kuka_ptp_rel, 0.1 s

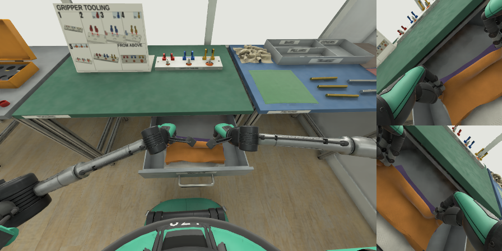R joints 72 64 -99 129 22 -59 77, 408 -154 738, -3 0 -100, 98 17 -3, 0, tips 14 46 125, 24 52 126, 4 55 124, -13 47 122, -28 48 109. L joints 39 38 -65 123 11 -81 63, 415 50 746, -2 0 -100, -99 13 2, 0, tips 14 -48 121, 22 -51 126, 4 -53 125, -13 -47 121, -27 -49 109. Torso joints 211. Base. Head -3 46. Camera 149 -4 1248, 57 -3 -82, -5 -100 1

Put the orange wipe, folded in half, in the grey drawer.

R: PTP_REL {A1 -0.23, A2 -0.62, A3 -0.31, A4 -0.67, A5 -1.34, A6 -0.26, A7 0.98}
R: GRIP(0.5)
L: PTP_REL {A1 -0.43, A2 0.10, A3 -0.46, A4 -0.49, A5 -1.63, A6 1.16, A7 0.38}
